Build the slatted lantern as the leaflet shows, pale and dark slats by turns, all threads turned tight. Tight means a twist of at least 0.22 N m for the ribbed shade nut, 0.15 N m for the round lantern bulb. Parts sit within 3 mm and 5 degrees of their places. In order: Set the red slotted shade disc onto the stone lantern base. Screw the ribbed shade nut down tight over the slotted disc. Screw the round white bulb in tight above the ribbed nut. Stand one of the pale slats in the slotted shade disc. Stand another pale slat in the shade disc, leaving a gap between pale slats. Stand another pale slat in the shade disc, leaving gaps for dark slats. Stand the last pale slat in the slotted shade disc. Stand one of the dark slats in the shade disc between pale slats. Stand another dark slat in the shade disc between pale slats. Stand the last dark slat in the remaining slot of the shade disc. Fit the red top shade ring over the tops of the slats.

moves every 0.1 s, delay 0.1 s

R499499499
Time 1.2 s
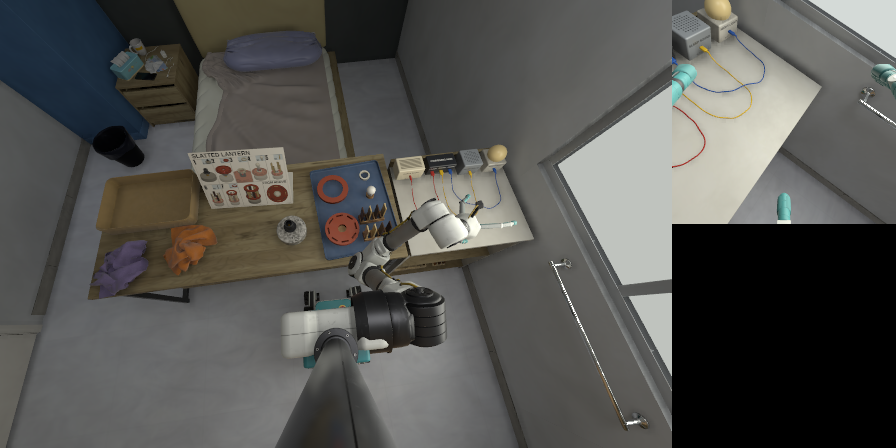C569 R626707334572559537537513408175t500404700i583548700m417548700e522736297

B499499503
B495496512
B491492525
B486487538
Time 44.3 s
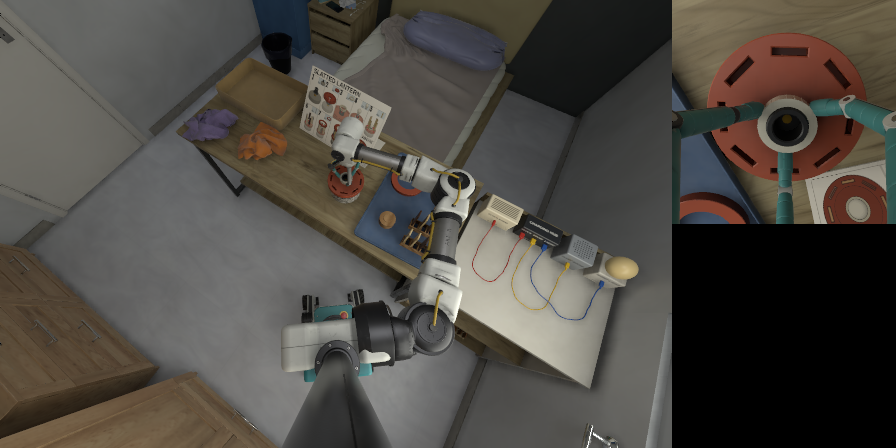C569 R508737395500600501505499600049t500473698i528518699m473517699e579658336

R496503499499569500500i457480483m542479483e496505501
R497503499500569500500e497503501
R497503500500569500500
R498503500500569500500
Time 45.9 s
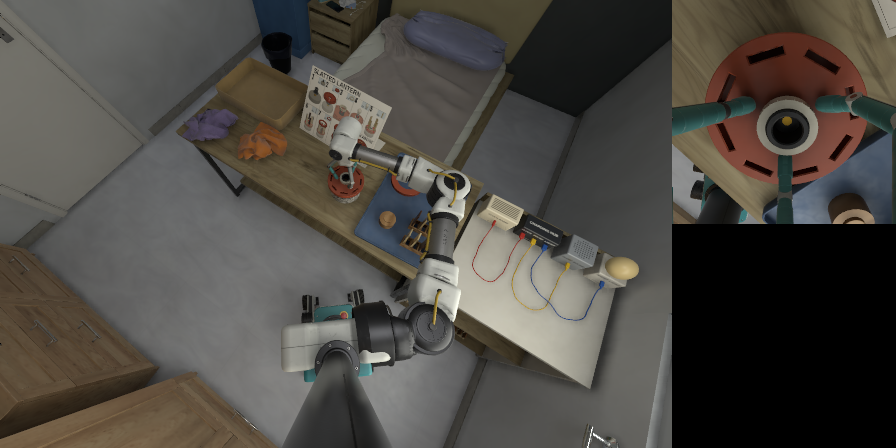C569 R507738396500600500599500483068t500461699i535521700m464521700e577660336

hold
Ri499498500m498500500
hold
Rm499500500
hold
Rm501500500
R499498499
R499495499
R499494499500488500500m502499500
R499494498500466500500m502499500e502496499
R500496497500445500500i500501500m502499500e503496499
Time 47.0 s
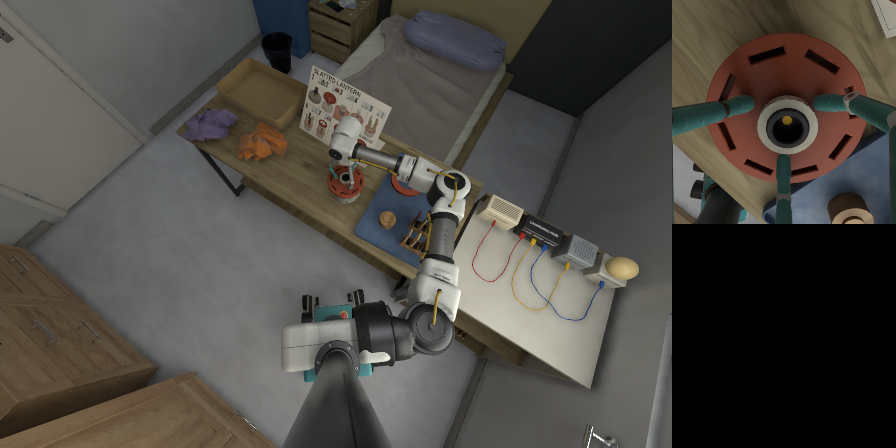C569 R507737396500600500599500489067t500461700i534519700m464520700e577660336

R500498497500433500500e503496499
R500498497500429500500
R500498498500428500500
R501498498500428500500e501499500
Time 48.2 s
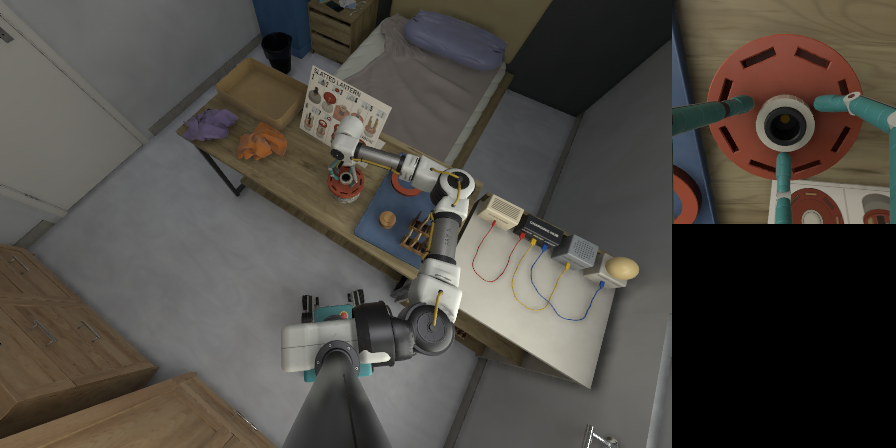C569 R508736395500600500442500581066t500461700i534520700m465520700e578658336

R499498499500428500500e500499500
R500498499500428500500
R499498500500428499500
R499499500500428499500e497499501
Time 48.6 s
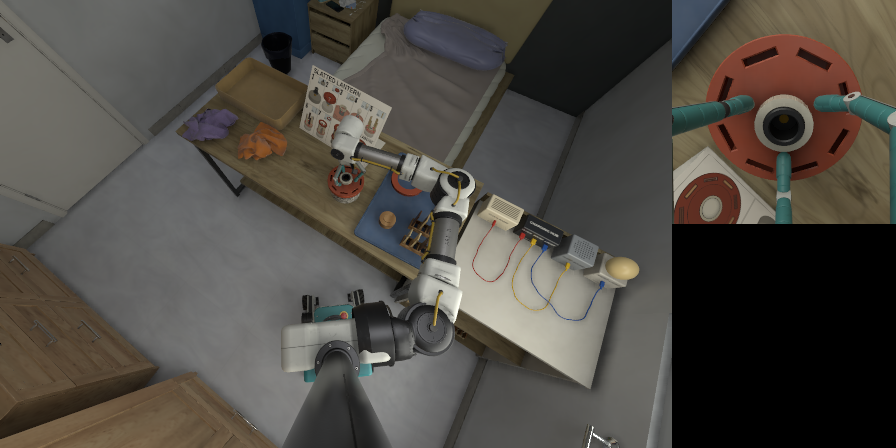C569 R508736395500600500401500513066t500461700i534520700m465520700e579657336

R499499500500427500500
R499499499500427500500
R499499499500427500500e500499500
R499499499500428500500t500502499i497498499m503499499
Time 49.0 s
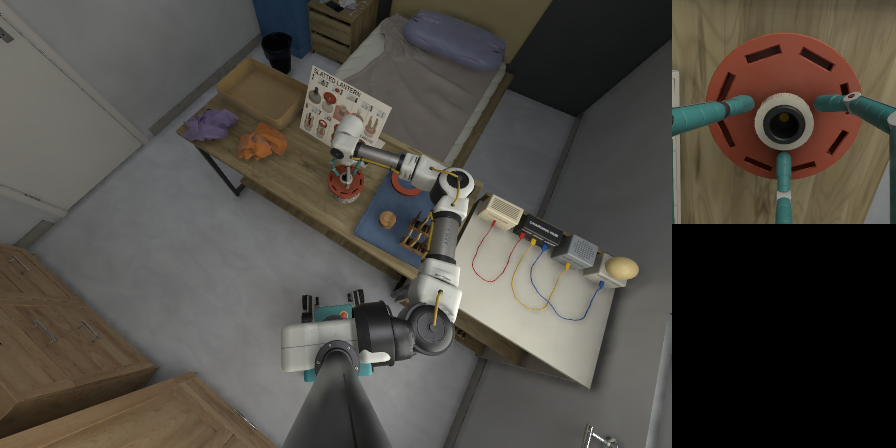C569 R508737396500600500424500435066t500461700i534520700m465520700e578657336

R498498499500428500500t500509499i489493498m512493498
R498498499500428500500t500502500i497498500m503498500e498499501
R498499499500428500500i503501501m498501501
R499499499500428500500t500496501i504502501m496503501
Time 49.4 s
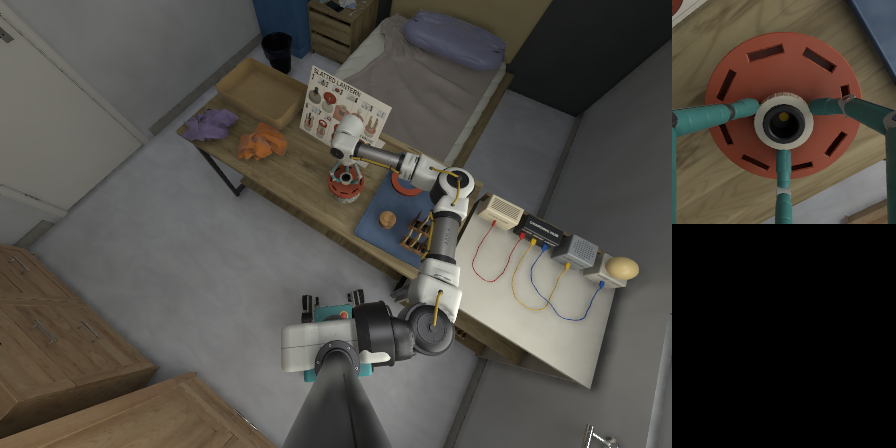C569 R507736395500600500506500400056t500465699i529517699m471516699e578656336

R499499498500427500500t500499500m498502500e500500500
R499499498501440500500
R499498499501462500500
R499499499
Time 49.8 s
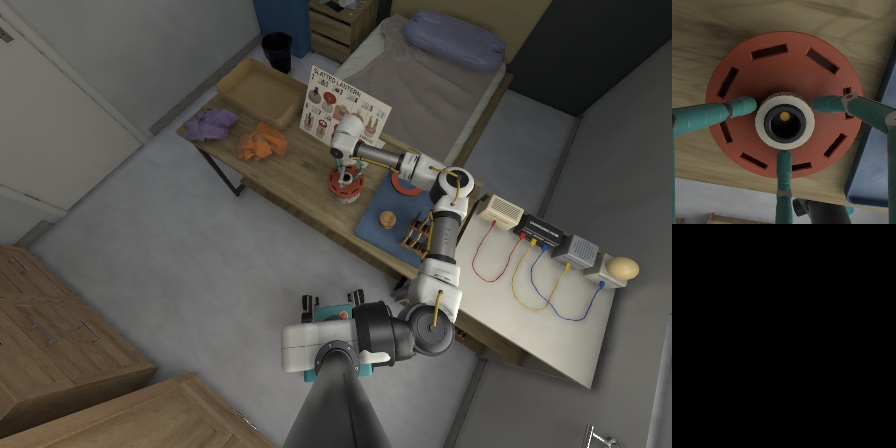C569 R507736395500600500574500433061t500463699i532519700m468519699e578656336

R499499499500495500500
Rt500505500i495497500m504497500
hold
Rt500505500i495497500m504497500
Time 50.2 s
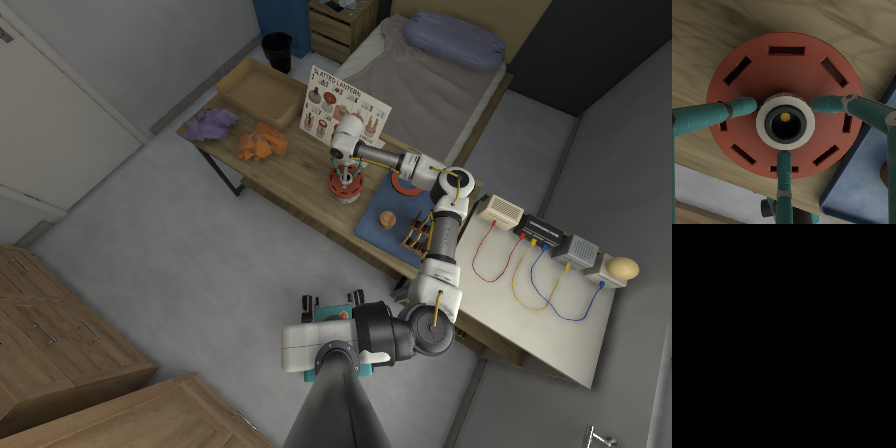C569 R507736395500600500579500439056t500466699i530517700m470517699e578656336

Rt500505500i500500499m504498500
Rt500501500i498499499m501500500
Rt500511497i483490495m515492496
Rt500523493i468481489m529483490
Rt500532489i458475483m539477483
R500498499500512500500
R500498499500534500500
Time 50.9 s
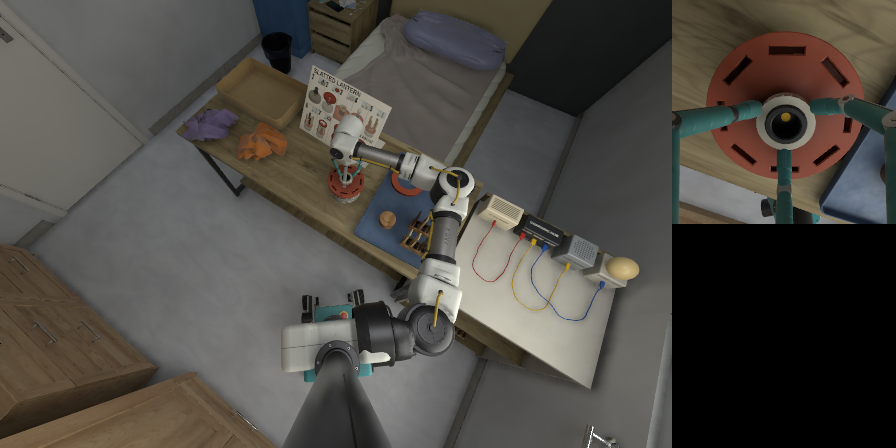C569 R507736395500600500579500439049t500471698i528517699m474516699e578656336

R500498499500555500500t500530490m538477484e500500500
R500498499500568499500
R500498499500571499500
R500499498500572500500e500501500
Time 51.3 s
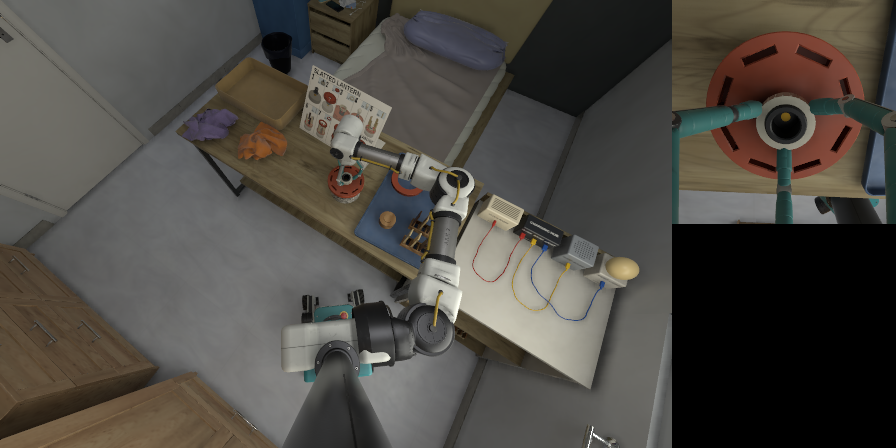C569 R507737395500600500531500405049t500470698i528517699m474515699e578656336

R501499498501572500500
R501498498501573500500
R500499497500573500500e500502500
R500499497500573500500
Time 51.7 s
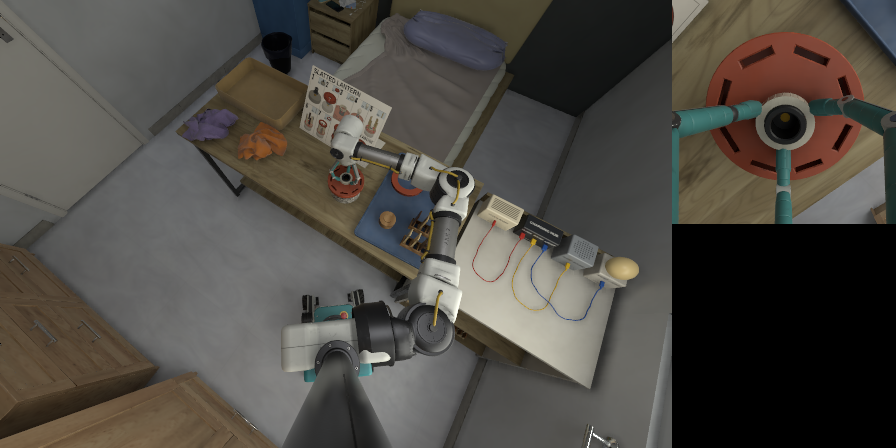C569 R508737396500600500451500413049t500470698i527517699m473514699e578657336

R500499497500572500500i461475484m539479484
R500499497500572500500e500501500
R499499497500572500500
R499499496500573500500
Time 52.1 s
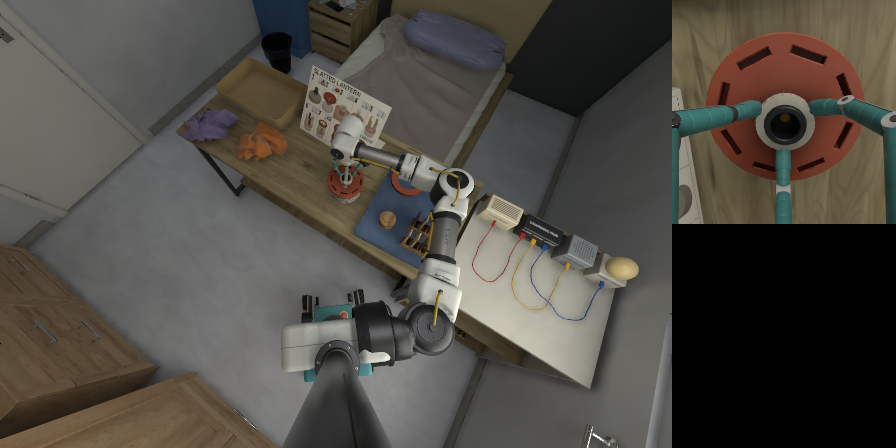C569 R508737396500600500403500477049t500471698i527517699m473515699e578657336

R499499496500573500500e500502500
R498499496500572500500e500501500
R498499497500572500500e500501500
R497499497500572500500
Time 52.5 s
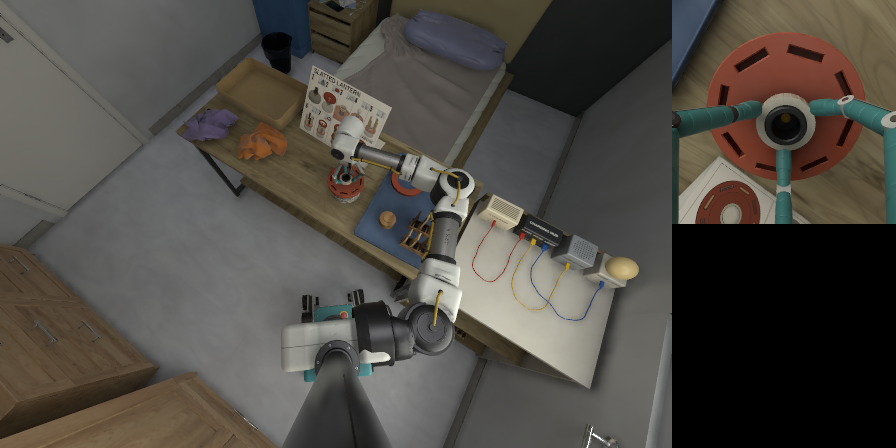C569 R508737395500600500412500548049t500471698i527517699m473515699e579657336

R497499497500572500500
R497499497500572500500e499502500
R497499498500572500500
R497499498500573500500
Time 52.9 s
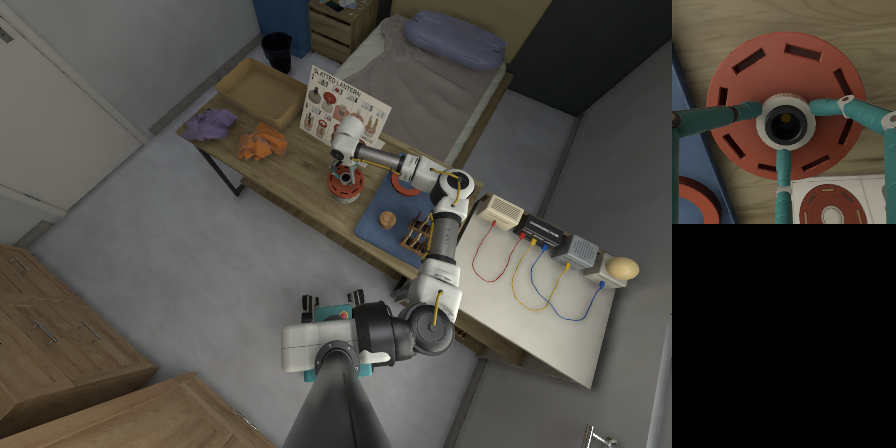C569 R508737395500600500485500599049t500471698i528517699m474515699e578658336

R497499498500573500500e499502500
R497499499500573500500i461474484m540479484
R497499499500572500500
R498499499500572500500e499502500
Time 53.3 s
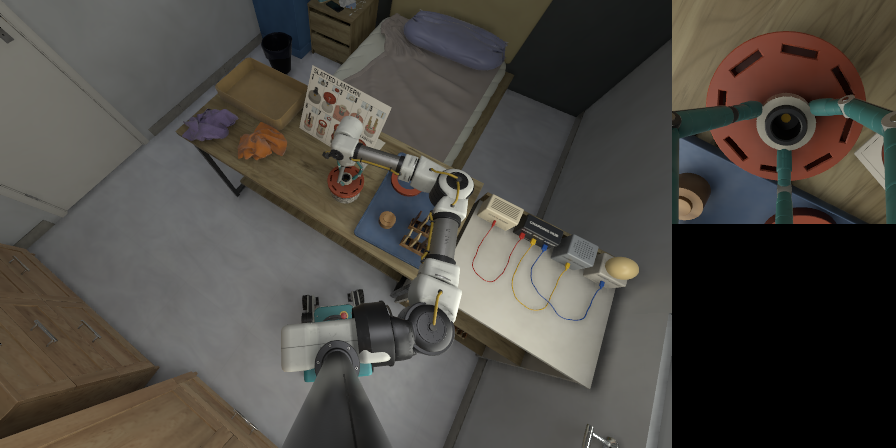C569 R507737395500600500563500577049t500471698i528517699m474516699e578659336

R498499500500572500500
R498499500500572500500
R499499500500560500500t500515496i479487494m520488494
R499499500500538500500t500501500i499500500m500500501
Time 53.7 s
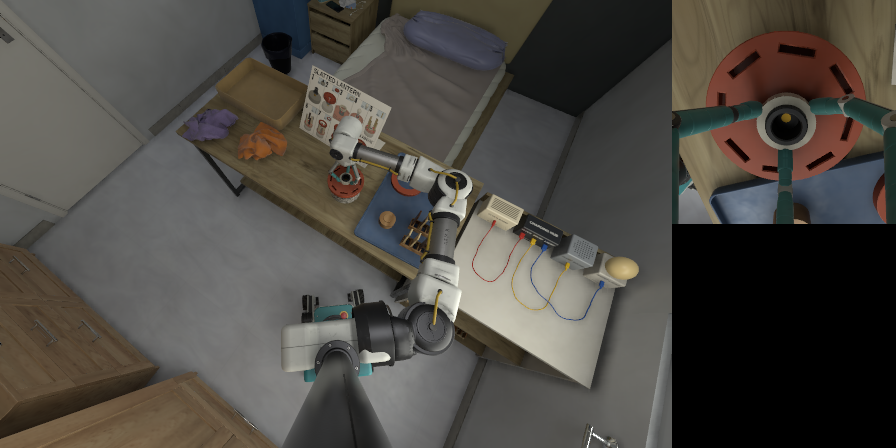C569 R507737395500600500600500507049t500471698i528517699m475516699e577660336

Rt500499500i501500500m499500500
Rt500499500i501501500m499501500
Rt500498500i501501500m499501500
Rt500498500i502501500m499501500
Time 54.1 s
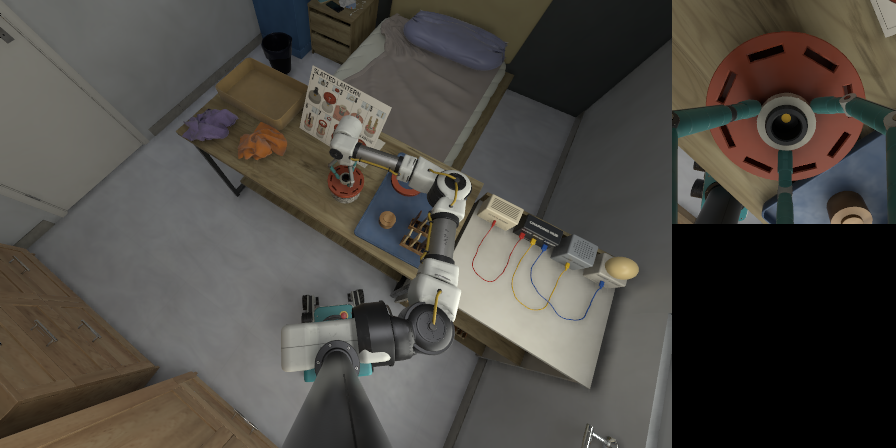C569 R507737395500600500599500483055t500468698i531518700m472518699e577660336

Rt500494500i504502500m494502500
Rt500494501i503501500
hold
Rt500498501
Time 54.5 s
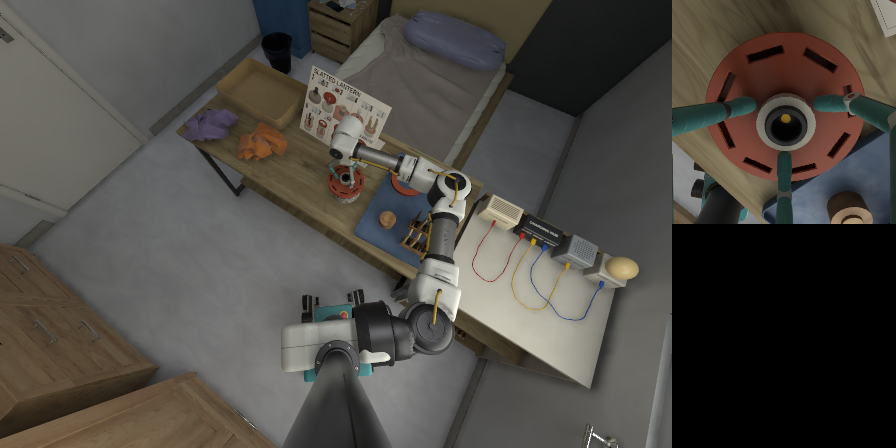C569 R507738395500600500599500483066t500461699i534519700m466520699e578660336

Rt500499500
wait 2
R499497498501478500500e500496501
R499497498501455499500
R500497498501436499500
R500497498500430499500e502497499
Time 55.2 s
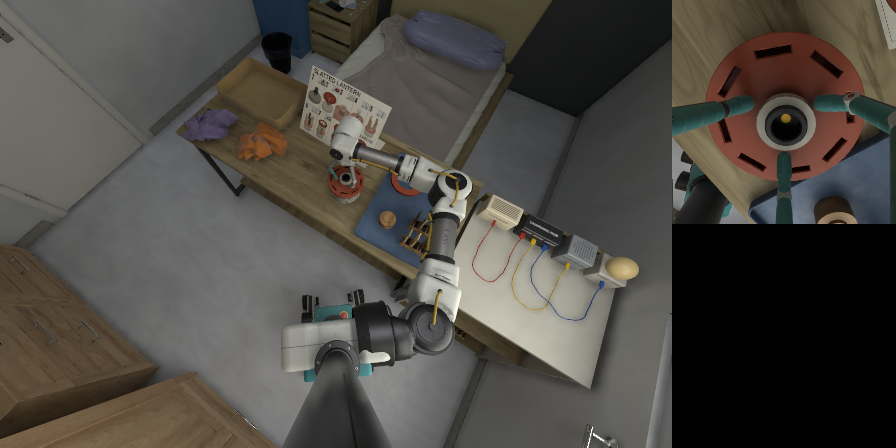C569 R507737395500600500599500512066t500461699i534519700m466520699e578659336

R500498498500428500500
R500498498499428500500
R500499498499428500500e500498500
R500499499499428499500
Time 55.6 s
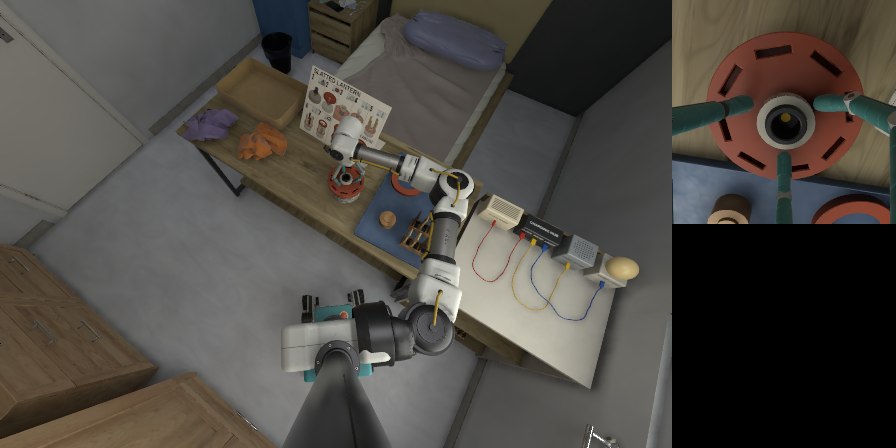C569 R507737395500600501567499574066t500461699i534519700m466520699e579658336

R499499499500427499500
R499499499500427499500
R500499499500427500500e501499500
R500499499499428500500
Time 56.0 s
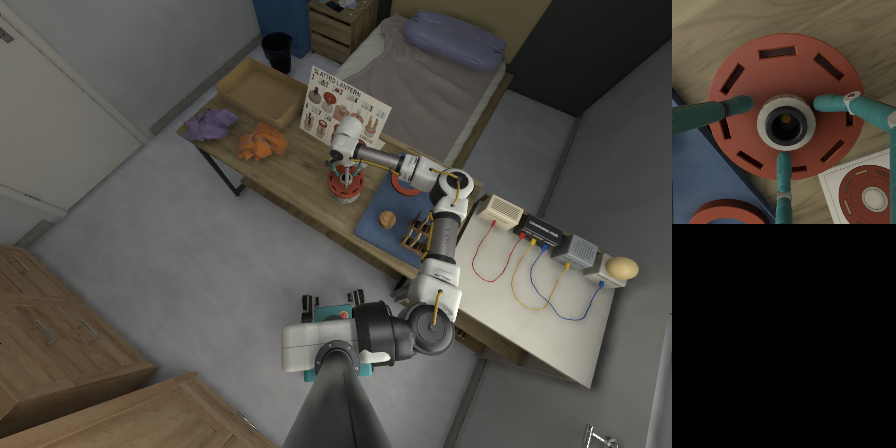C569 R507737395501600501480499598066t500461699i534519700m466520699e578658336

R500499499499428500500
R499498499500428499500e500498500
R499498500500428499500
R499498500500428499500
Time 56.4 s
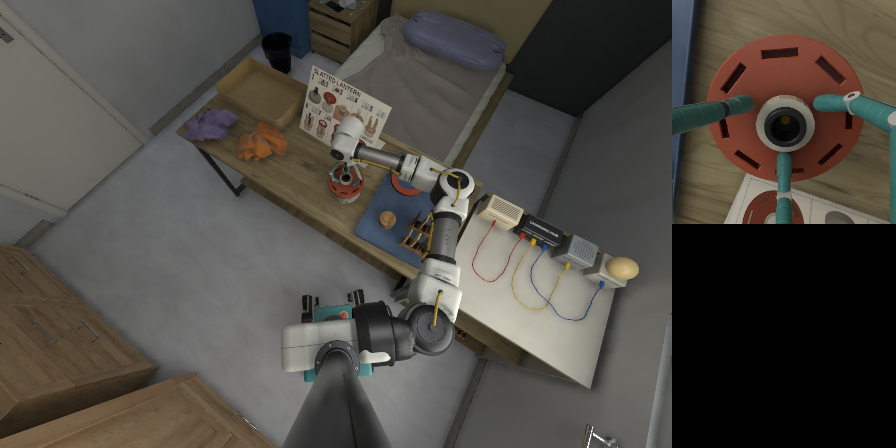C569 R508737395500600500420500560066t500461699i534519700m466520699e578658336

R500498500500428499500e498499501
R499499500500427500500
R499499500500427500500
R499499499499428499500e499499500
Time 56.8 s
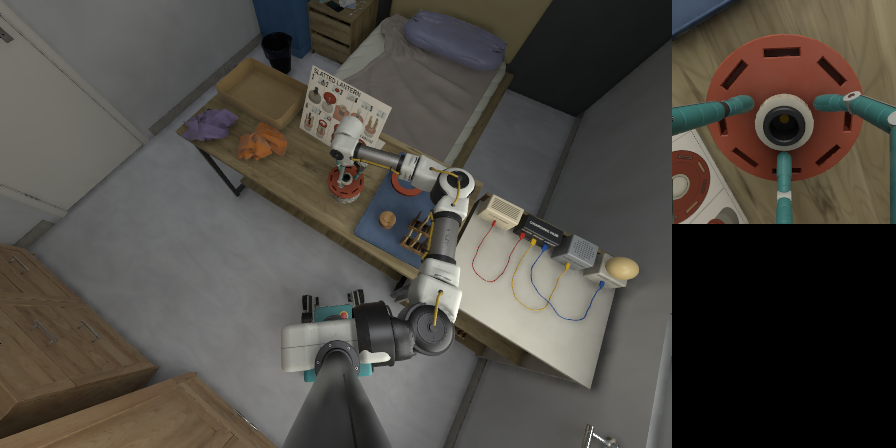C569 R508737395500600501404500472066t500461699i534519700m466520699e578657336

R499499499500428499500
R499498499500428499500t500502500i498499500m502499500
R499499499500427500500t500506499i492496499m508495499e499499501
R499499499500428499500t500502500i498499500m501499500
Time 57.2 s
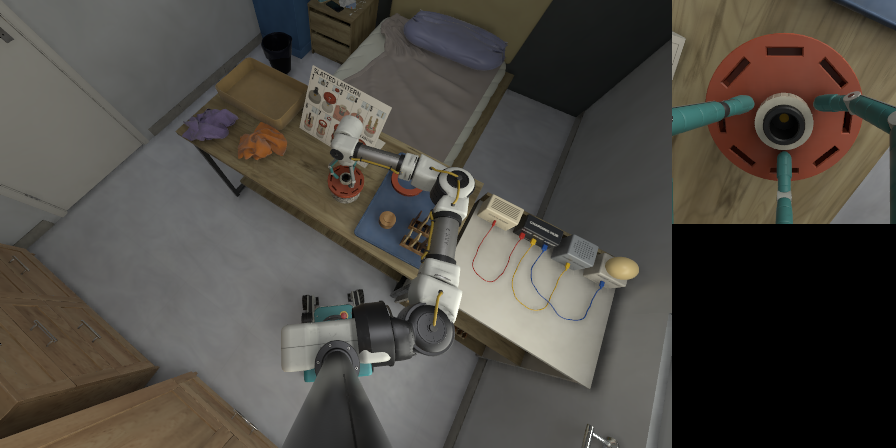C569 R508737395500600501456501410063t500462699i533519699m467519699e578657336

R498499499500428499500m499500500
R498499498500428499500e498499501
R498499498499427500500
R499498499499431500500
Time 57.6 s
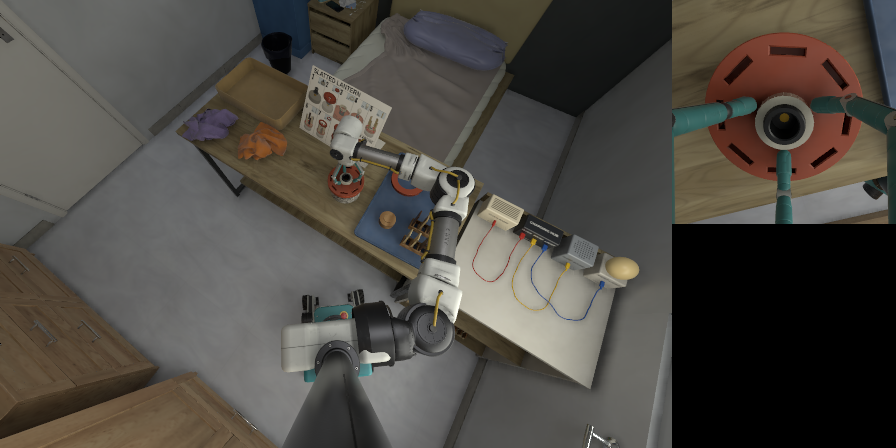C569 R507737395501600501536501407060t500463699i531518699m468518699e578656336

R499498499500451500500
R499499499500473500500
hold
Rt500502500i498499500m502499500
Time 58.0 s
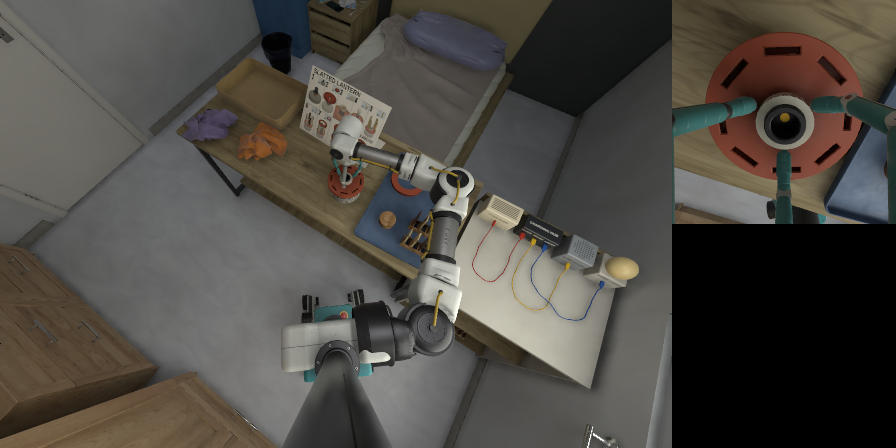C569 R507737395500600501579500438060t500463699i531518699m468518699e578656336

Rt500505500i496497500m504498500
hold
Rt500505500i499500500m504498500
Rt500501500i499500500m500500501
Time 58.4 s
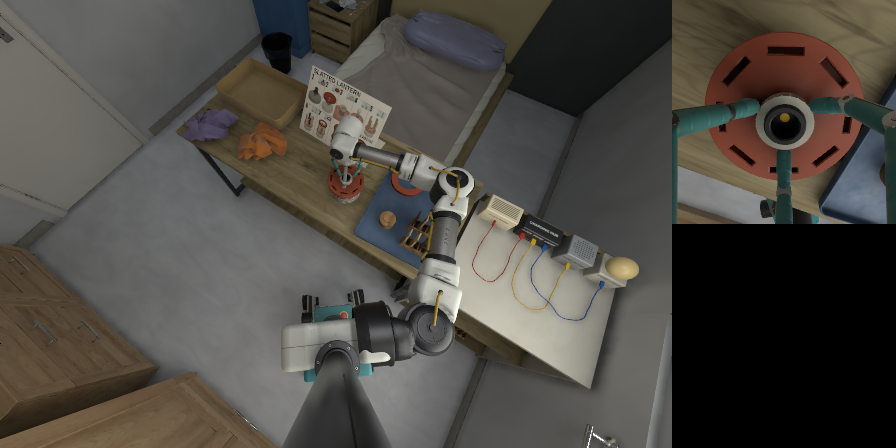C569 R507737395500600500579500439053t500468699i529517700m471517700e578656336

Rt500511497i484491496m514492496
Rt500523493i469482489m529483490
Rt500532489i459476483m540477483
R499498498500504500500t500531490
R499498498501523500500e499498501
R500498498501545500500t500529491
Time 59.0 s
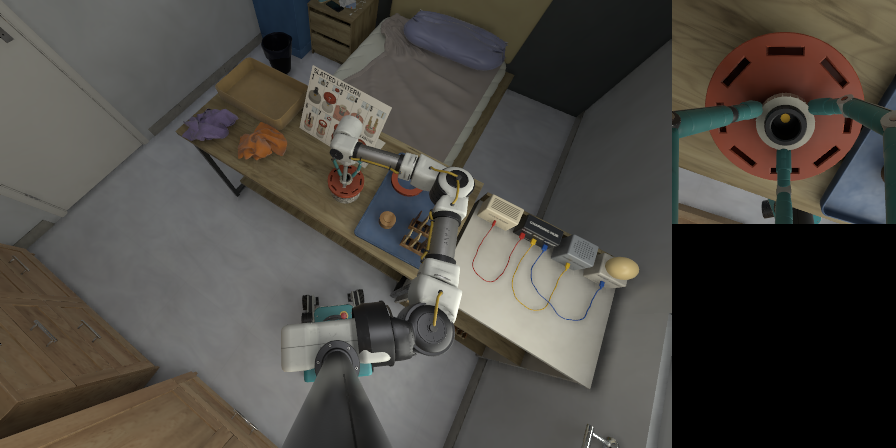C569 R507737395500600500575500434049t500471698i528515699m474516699e578656336

R500498499501563500500m538478484
R500498499500570500500e499501500
R501498499500572500500
R501498498500572500500
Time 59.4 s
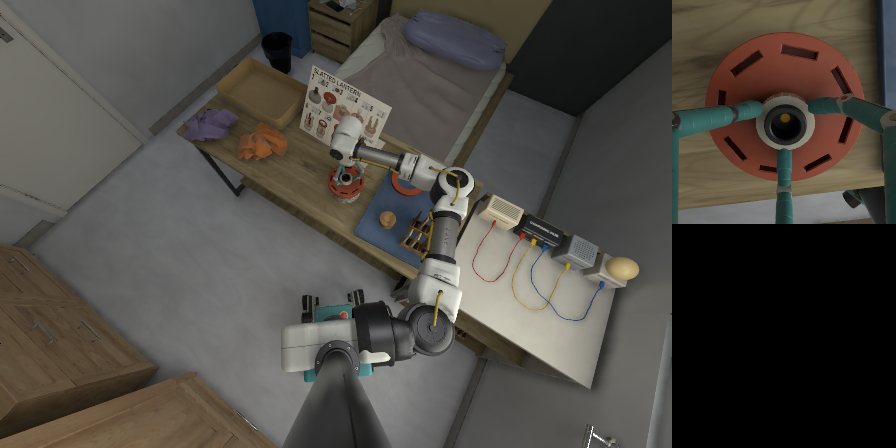C569 R507737395501600500511500401049t500470698i528515699m473516699e578656336

R501498498501572500500i459479483e502502499
R501498497501573500500
R500498497501573500500
R500498497501573500500e500501500
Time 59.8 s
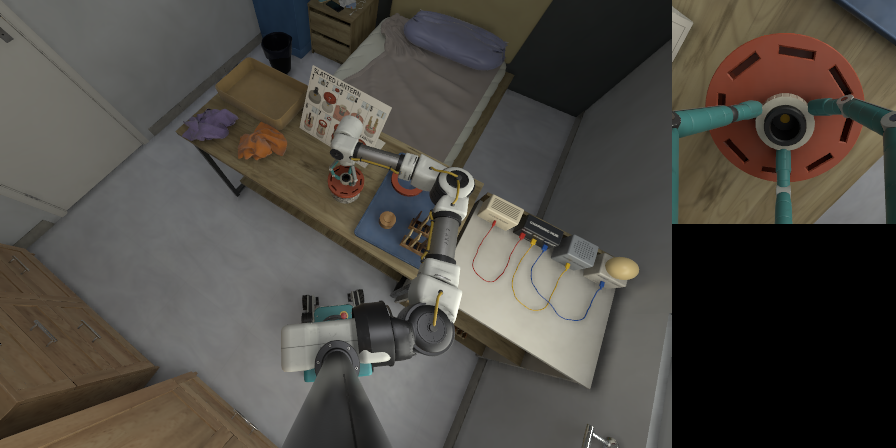C569 R508737395501600501442501418049t500470698i527516699m472515699e578657336

R500498497501572500500
R500498497501572500500i461478484m540479484
R499498497501572501500e501501500
R499498497500572501500
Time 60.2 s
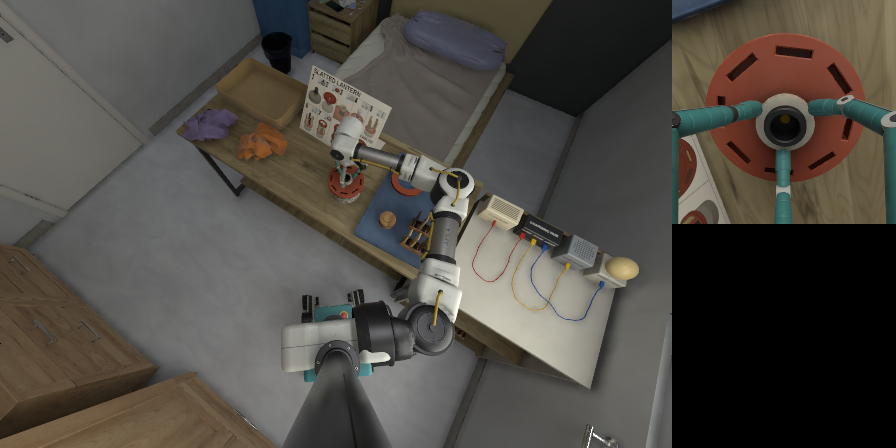C569 R508737395501600501400501498049t500471698i527516699m472515699e579657336

R499498497500573501500
R498498497500573500500e499502500
R498498497500573500500i461477484m540480484
R498498497501572500500
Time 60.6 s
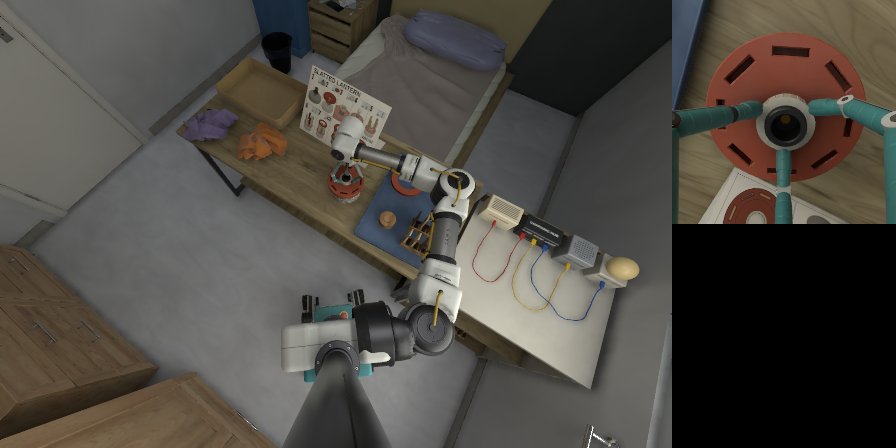C569 R508737395500600500424500565049t500471698i527516699m473516699e579658335

R498498498501572500500e499502500
R498498498501572500500m540478483
R497498498500572500500
R498498498500572500500e498502501
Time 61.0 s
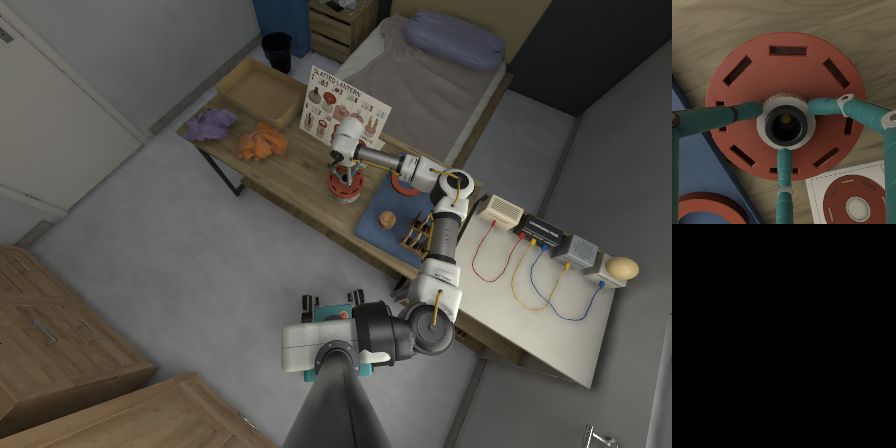C569 R508738395500600501506499600049t500471698i528516699m473516699e578659336

R498498499500573500500
R498498499501573500500
R498498499501573500500i459479484e499502500
R498498499501572500500
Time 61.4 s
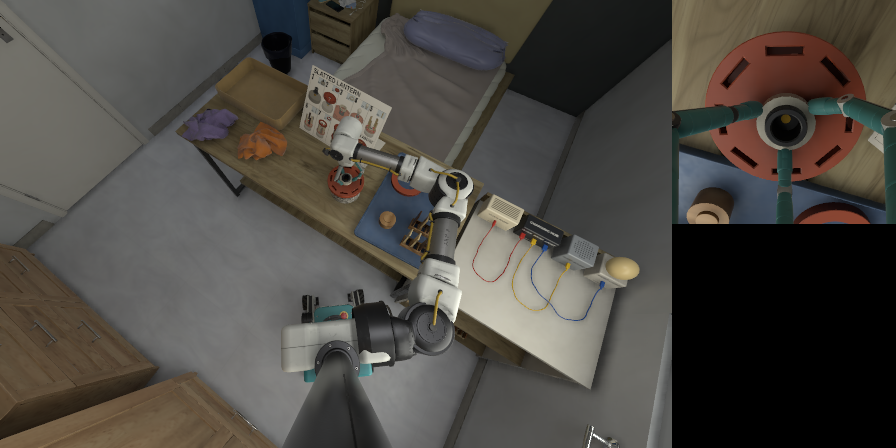C569 R507737395501600501578499563049t500471698i528516699m474516699e578659336

R499498499501572501500
R499498499501569500500t500521494i468484489m530483489e501502499
R500498499500550500500t500507499i489494498m511494498
R499498499500527500500t500499500i501500500m499500500
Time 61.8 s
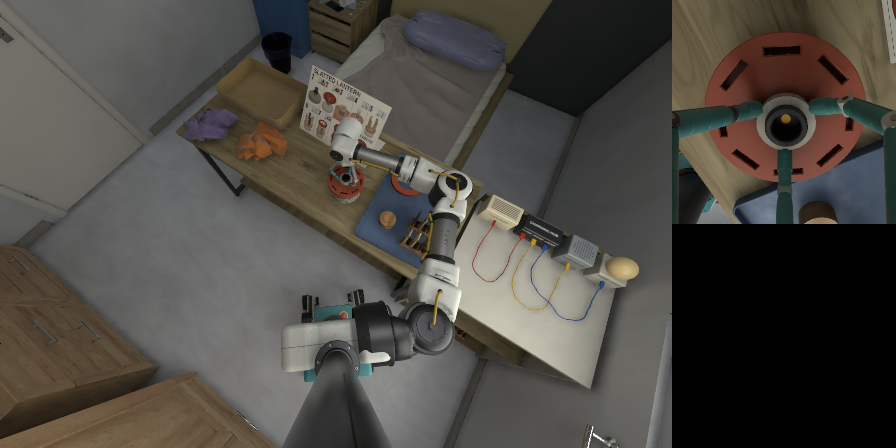C569 R507738395500600501600500491050t500470698i529516699m473517699e578660336

Rt500499500i501501500m499501500
Rt500499500i501501500m498501500
R500499499t500498500i501501500m498501500
Rt500494500i503503500m496502500
Rt500494500i503503500m495502500
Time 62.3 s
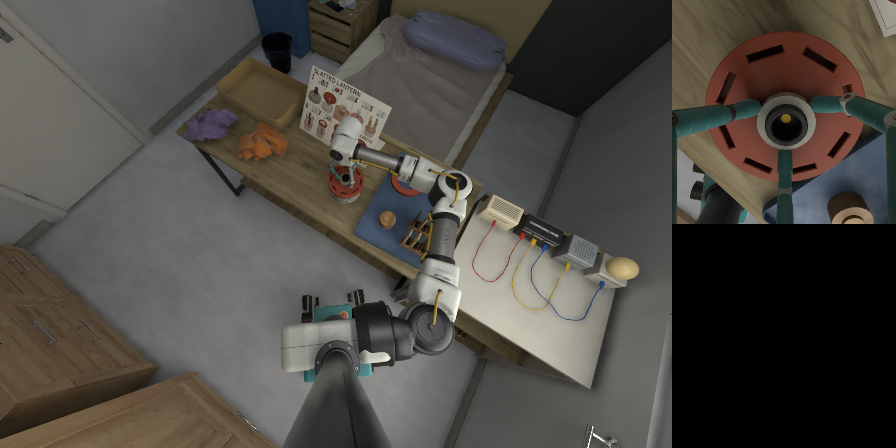C569 R507737395500600501599500483056t500467698i531517699m471518699e578660336

Rt500495501
hold
hold
hold
R499498499500478500500
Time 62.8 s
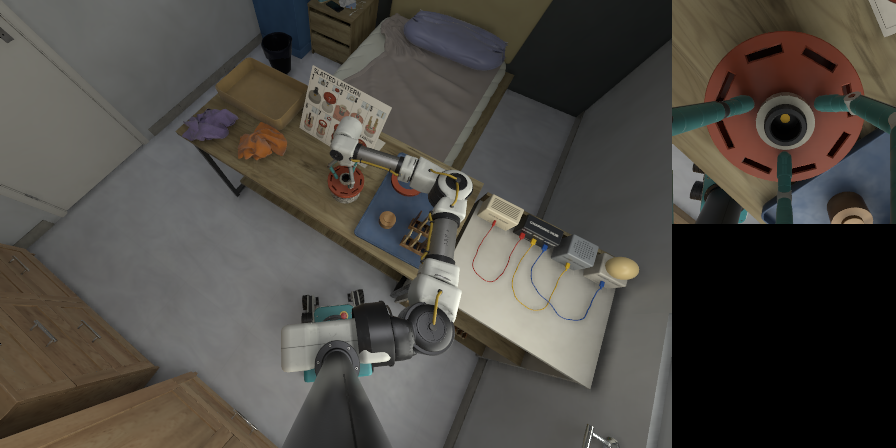C569 R507737395500600501599500483066t500461699i534520699m466520699e578660336

R499498499499456500500
R499498499499437500500e498497501
R499499498499432499500
R499499498500430500500
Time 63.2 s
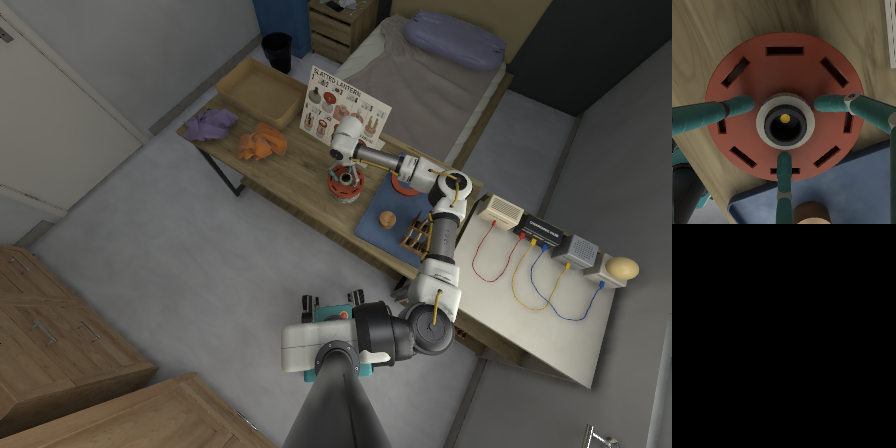C569 R507737395500600500595500530066t500461699i534520699m466520699e578659336

R499499498500430500500
R500499498500430500500e501498500
R500499499500430500500
R500498499500430500500
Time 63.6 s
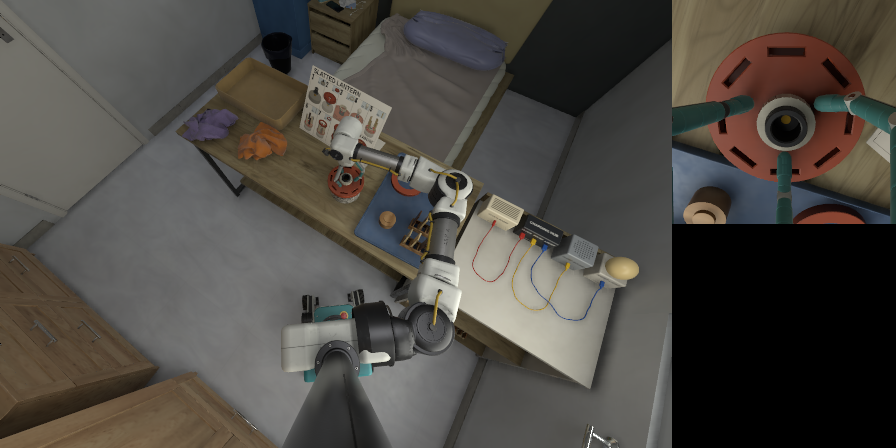C569 R507737395500600500544500590066t500461699i534520699m466520699e578658336

R500499499499430500500
R500499499499430499500e499498500
R500499499500430499500
R500498499500430500500
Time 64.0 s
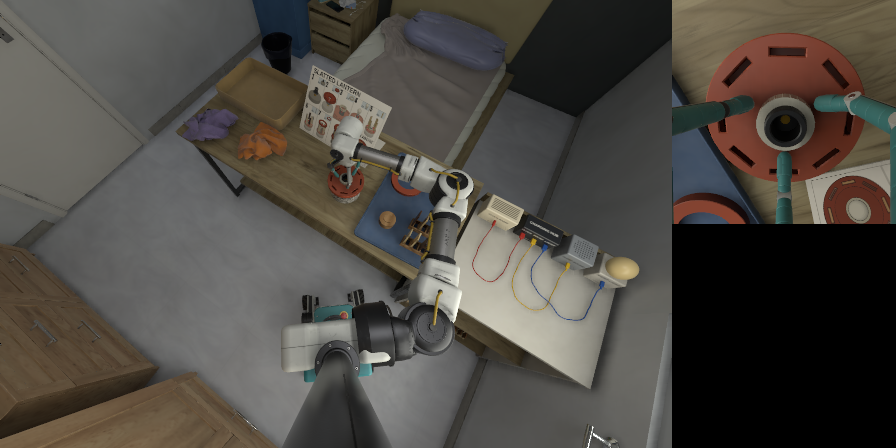C569 R507737395500600500476500597066t500461699i534520699m466520699e578658336

R500498499500430500500e500499500
R500499500499430500500
R499499500500430500500
R499499499500430500500e499499501
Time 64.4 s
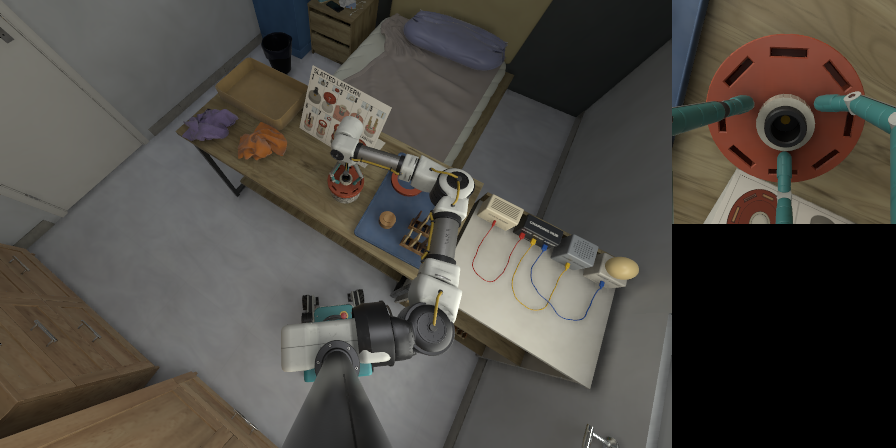C569 R508738395500600500409500541066t500461699i534520699m466520699e578658336

R499499499500430500500t500502500i498499500m502499500
R499498499500430499500t500506499i492495499m507495499
R499498500500430499500t500502500i498499500m501499500e498499501
R499498500500430499500
